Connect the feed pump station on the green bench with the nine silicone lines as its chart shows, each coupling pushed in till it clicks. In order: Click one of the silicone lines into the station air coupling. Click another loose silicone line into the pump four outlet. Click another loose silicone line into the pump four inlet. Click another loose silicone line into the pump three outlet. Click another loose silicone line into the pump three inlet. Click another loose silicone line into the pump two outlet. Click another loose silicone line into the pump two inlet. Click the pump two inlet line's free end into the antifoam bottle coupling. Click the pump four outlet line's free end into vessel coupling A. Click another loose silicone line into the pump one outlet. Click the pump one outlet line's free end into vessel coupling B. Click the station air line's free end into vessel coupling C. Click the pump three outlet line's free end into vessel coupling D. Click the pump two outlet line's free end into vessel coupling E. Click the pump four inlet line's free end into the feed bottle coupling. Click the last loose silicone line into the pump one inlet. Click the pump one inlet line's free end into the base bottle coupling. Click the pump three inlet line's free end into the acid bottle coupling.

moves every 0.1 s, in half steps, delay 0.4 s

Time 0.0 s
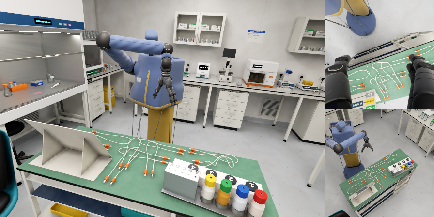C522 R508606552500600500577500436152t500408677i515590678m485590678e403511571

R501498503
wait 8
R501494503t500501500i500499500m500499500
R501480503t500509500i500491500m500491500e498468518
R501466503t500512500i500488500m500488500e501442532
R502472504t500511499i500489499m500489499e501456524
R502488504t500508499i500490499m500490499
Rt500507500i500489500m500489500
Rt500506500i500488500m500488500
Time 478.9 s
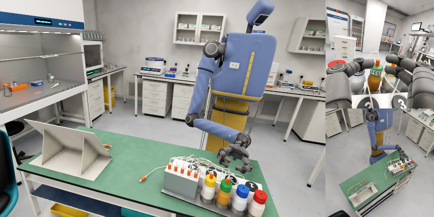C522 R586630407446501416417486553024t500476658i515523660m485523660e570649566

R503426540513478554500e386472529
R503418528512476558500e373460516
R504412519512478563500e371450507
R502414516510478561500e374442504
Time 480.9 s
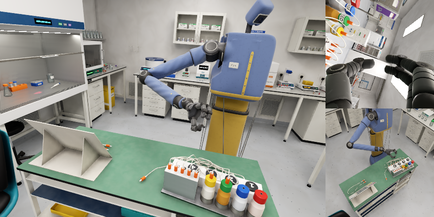C522 R555593441515498401533406507024t500476658i515523660m485523660e473578610

R451534576507478562500
R443538570510476561500
R434540565510476561500
R425540556511474560500
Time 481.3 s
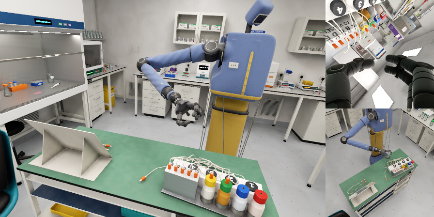C522 R543600460528515405574434511024t500476658i515523660m485523660e466556629

R419542548513474561500
R412544541514474559500
R407542533517472559500
R398544525520470558500
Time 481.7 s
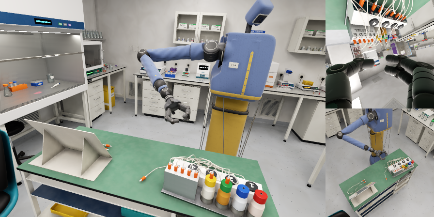C522 R530609475532535412593471523024t500476658i515523660m485523660e465539643

R395544518519472555500
R392544516522470555500
R389546516525470554500e491506463
R390546515526470548500
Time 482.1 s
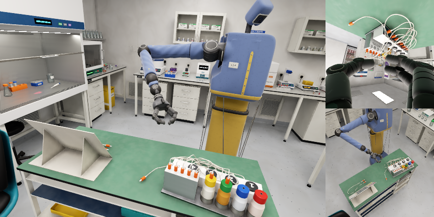C522 R510619483530557423591509542024t500476658i515523660m485523660e465531649

R385546516529468547500
R386546514530468541500
R391546513531472537500
R390546512533472533500
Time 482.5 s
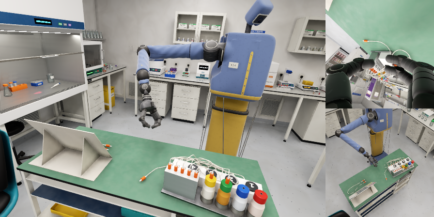C522 R487630487520576439571532563024t500476658i515523660m485523660e464531645

R390546512534472529500
R390548512535474523500
R390548512536476518500e499522387
R393546511533476515500
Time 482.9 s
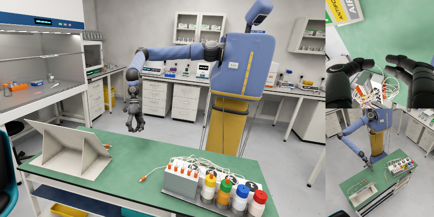C522 R462642492509591460543533584024t500476658i515523660m485523660e462535633

R398540510531478511500
R425530509524484506500
R453518506517490504500
R478506505
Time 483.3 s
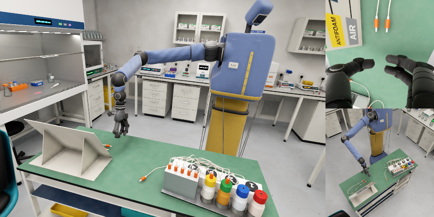C522 R437653495502599484521515597024t500476658i515523660m485523660e461540614

hold
hold
hold
hold
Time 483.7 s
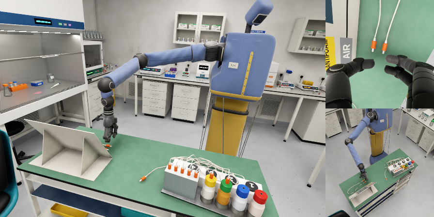C522 R422659497501600499510501600024t500476658i515523660m485523660e463543596

hold
R500498500
R500498500
hold
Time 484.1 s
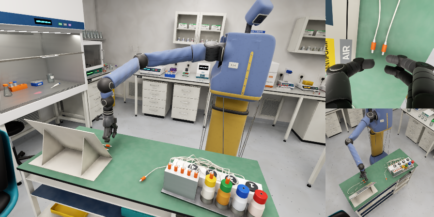C522 R422659497500600499510501599024t500476658i515523660m485523660e463543594

hold
R492518512493500503500
R480542523485500505500
R475554531481500504500
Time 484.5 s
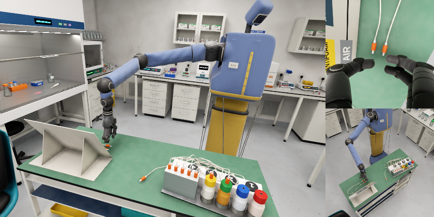C522 R421659497500600499510501599024t500476658i515523660m485523660e463544594

R477550528481500504500
R487538516486500503500
R498526506
R504518500
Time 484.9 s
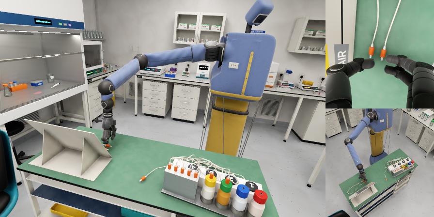C522 R419664499498600495510505599024t500476658i515523660m485523660e463545599

R505510503499500502500
R504502512
R507498519
R507496522500500500500
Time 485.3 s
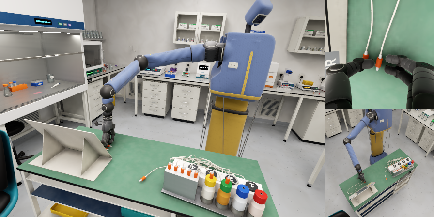C522 R416674502497599486510514599024t500476658i515523660m485523660e463548606

R507496522503500499500
R506498520508500498500
R507500519512500496500
R507500514514500497500
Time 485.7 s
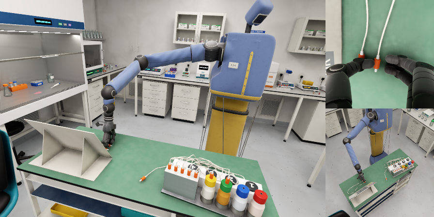C522 R416676505496599486510514598024t500476658i515523660m485523660e463548608

R505500510516500498500
R502500504514500497500
R500498500508500498500
R494498501
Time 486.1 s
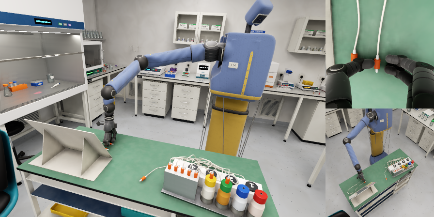C522 R417676509498600492510508599024t500476658i515523660m485523660e463548608

R490500505
hold
hold
hold
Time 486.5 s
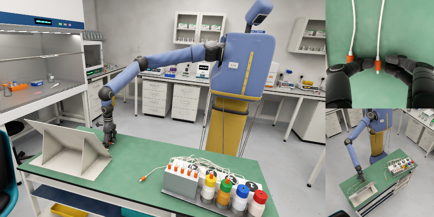C522 R417677510500600499510501599024t500476658i515523660m485523660e463549601

R500498500500478500500t500504500i500495500m500495500
R498498499500462500500
R498498499500472500500t500504500
R501498498500490500500t500503500i500496500m500496500
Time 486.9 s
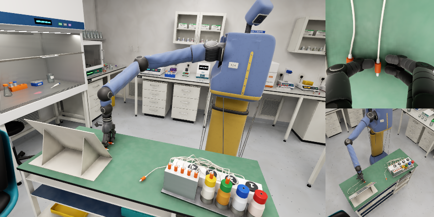C522 R415677511500600500510500599024t500476658i515523660m485523660e463549600

Ri500496501m500496501
Rt500503501i500496501m500496501
Rt500503500i500496500m500496500
R504498500t500499500i500495500m500501500
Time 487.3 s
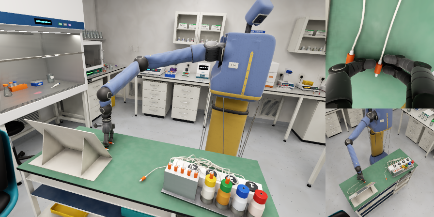C522 R415677510500600500492500600015t500480658i515518659m485518660e463549599

Ri500495500m500501500
R503496502i500495500
R503490502i500495500
R504482500i500495500
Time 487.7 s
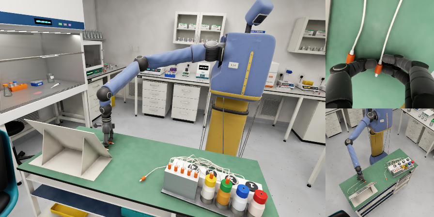C522 R415677510500600500491500600010t500482659i515514660m485515660e463549598

R504470500i500495500
R503460502i500495500
R503458502t500504499i500498499m500498499
R504462500t500509496i500496496m500494497
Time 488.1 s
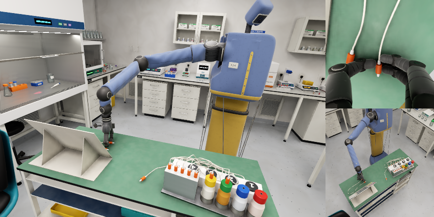C522 R415676510500600500491500600010t500480659i515509660m485516660e463549599

R503476499t500512494i500493495m500491496
Rt500513493i500491494m500489495
R502496501
Rt500512494i500491495m500489495
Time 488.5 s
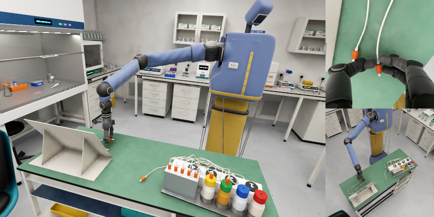C522 R415669510500600500491500600008t500481659i515506661m485516660e462546601

Ri500491495
Rt500513493m500488494
R505494503i500490495
Ri500490494m500487494
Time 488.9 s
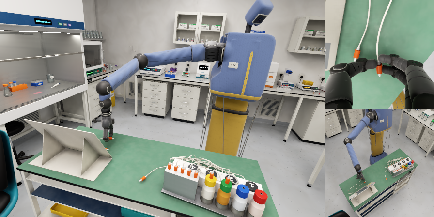C522 R415667510500600500492500600005t500483658i515505659m485515660e462545601

Rt500513492
Rt500514492i500490494
hold
hold
R504510500
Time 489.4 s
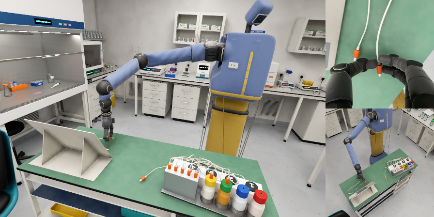C522 R415667510500600500492500600004t500484658i515505660m485515660e462544602

R503526502
R503532502
R503530499
R504522500
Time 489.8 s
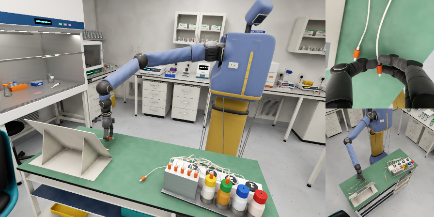C522 R415667510500600500492500600004t500484658i515505660m485516661e462544602

R503514502
R502504501
hold
R503496502
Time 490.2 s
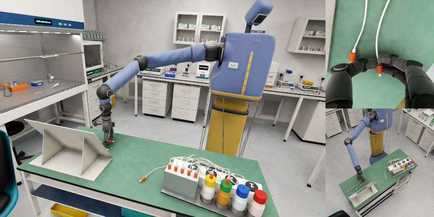C522 R415675510500600500492500600004t500484658i515505660m485516661e463547600

hold
hold
Rt500509495i500496496m500491495
Rt500499498i500508499m500500498
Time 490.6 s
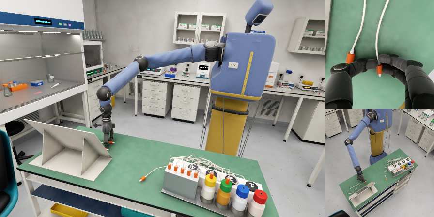C522 R415676510500600500492500600004t500484658i515505660m485516661e463549599

Rt500493500i500511499m500506499
Rt500491501i500513500m500507500
Rt500492501i500513501m500507500
Rt500497501i500508501m500503500
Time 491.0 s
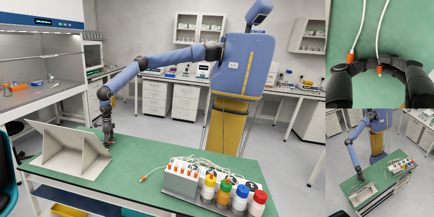C522 R415676510500600500492500600004t500484658i515506660m485516661e463549599

hold
Rt500501500
hold
hold
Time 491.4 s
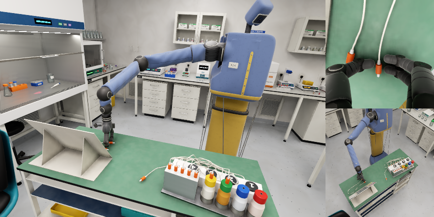C522 R415676510500600500492500600024t500475658i515521660m485523660e463549599

hold
R504494500
R504482500
R504466500e497486493
R513450501
R528440501
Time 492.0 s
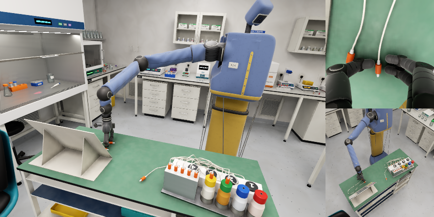C522 R415676510500600500492500600024t500476658i515523660m485523660e463549599

R533436500
R531442501
R520462499
hold
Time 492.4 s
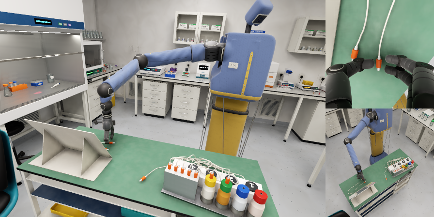C522 R417669510500600500492500600024t500476658i515523660m485523660e462545601

hold
hold
hold
hold
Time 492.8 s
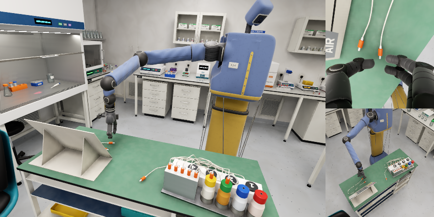C522 R421659510499600500492500600024t500476658i515523660m485523660e461541606

R493518503500492500500
R484542502500482500500
R480552501500480500500
R479548499499482502500
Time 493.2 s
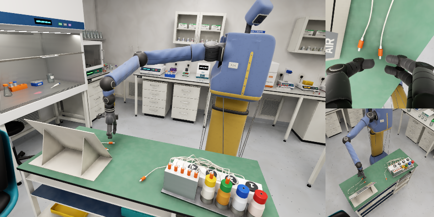C522 R421660510500600500492500600024t500476658i515523660m485523660e461541606

R487540501499488502500
R499532502
R505520503
R504510500
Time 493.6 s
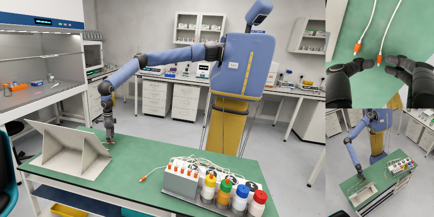C522 R417669510501600501480500598024t500476658i515523660m485523660e462544602

R503506502
R503504502
hold
hold
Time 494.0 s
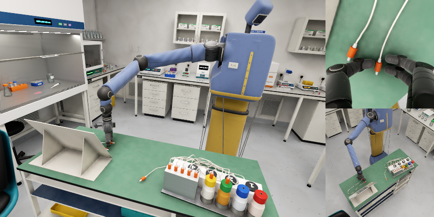C522 R416676510500600500476500597024t500476658i515523660m485523660e463547599

R506496502
R509494501
R508496503
hold
R503498502
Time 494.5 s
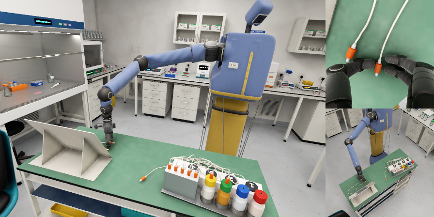C522 R416677510500600500476500597024t500476658i515523660m485523660e463548599

hold
hold
hold
Rm500499500
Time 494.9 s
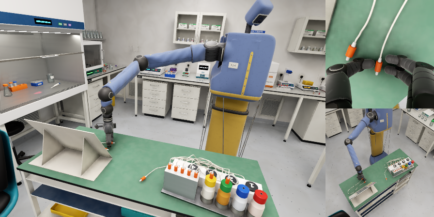C522 R417677510500600500476500597024t500476658i515522660m485523660e463548600

Rt500505500i500495500m500495500
R503498499
Rm500495500
Rt500503500i500496500m500496500
Rt500503500i500496500m500496500
Ri500496500m500496500
Rt500499500i500496500m500496500
Rt500502499i500498500m500498500
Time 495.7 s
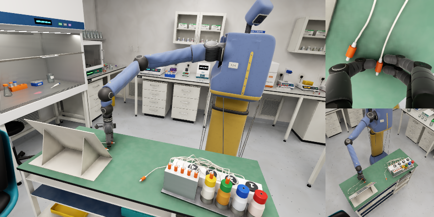C522 R417677510500600500476500597016t500480658i515519659m485519660e463548599

Rt500508495i500494497m500493497
Rt500515492i500490494m500489494
Rt500516491i500488493m500487493
Ri500488494
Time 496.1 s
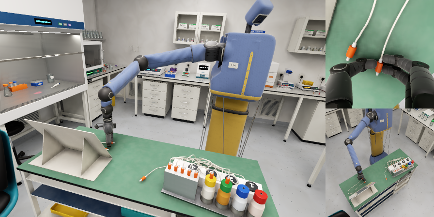C522 R417677510500600500476500597010t500482659i515515660m485515660e463548599

hold
hold
Ri500488494
hold
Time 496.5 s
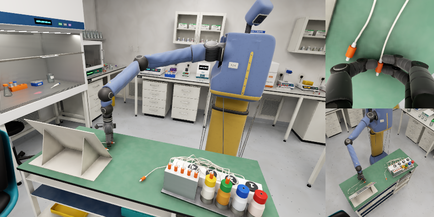C522 R417677510500600500476500597007t500485657i515514659m485514659e463548599

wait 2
R503492502
R503486502
R502476501
R502464501
R502458501
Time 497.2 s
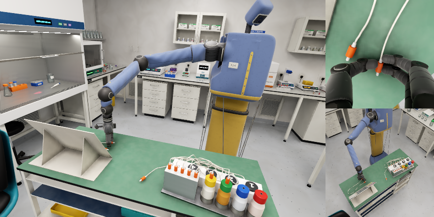C522 R417677510500600500476500597007t500485657i515514659m485514659e463548599

R504458500
R504468500
R502482501
hold
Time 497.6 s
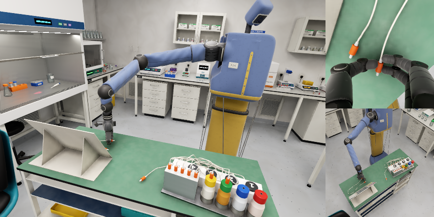C522 R417673510500600500476500597007t500485657i515514659m485514659e463546601

hold
hold
R514488500
R527476499500502500500
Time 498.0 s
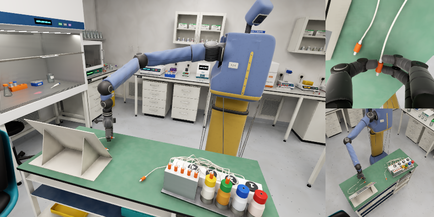C522 R417667510500600500476500597007t500485657i515514659m485514659e462544602

R550460497501510498500
R573448495503518495500
R596442491504524493500
R608446491505526492500e499490502
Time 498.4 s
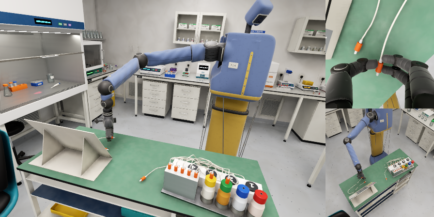C522 R418666510500600500477500597007t500485657i515514659m485514659e462543603

R617450492505528492500e498490499
R620456492507528493500e500496493
R622460491507528493500e500502486
R622462488509528494500e500494481
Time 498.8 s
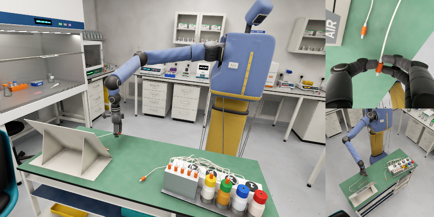C522 R435656508503600501491499600007t500485657i515513659m485514659e461541607

R625466488509530494500e499484468
R627468484510528495500e499474457
R627472484511528498500e500472448
R625474483511528498500e503478440
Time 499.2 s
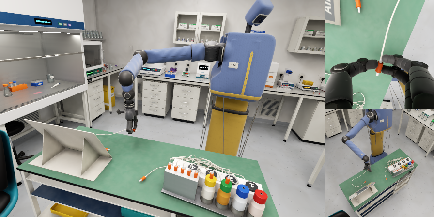C522 R460647506507600504512495599007t500485657i515513659m485514659e461538608

R627478480510528499500e506480432
R626480479511528502500e508478424
R624482478511528502500e513484418
R621484478509526504500e516476413
